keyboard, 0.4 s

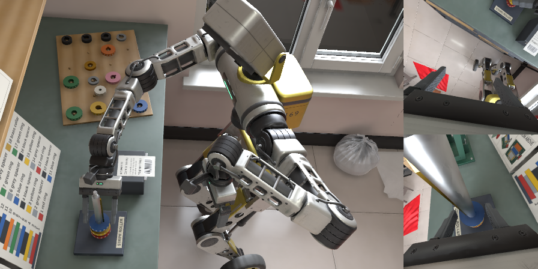R -171 1235 645, 0 70 -71, -100 0 0, 65. L 128 1038 603, 0 100 0, -28 0 96, 110. Base. Camera 1323, 7 78 62, 100 -9 0

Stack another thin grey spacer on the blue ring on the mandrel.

R> a3 r29 w72 e3 x18
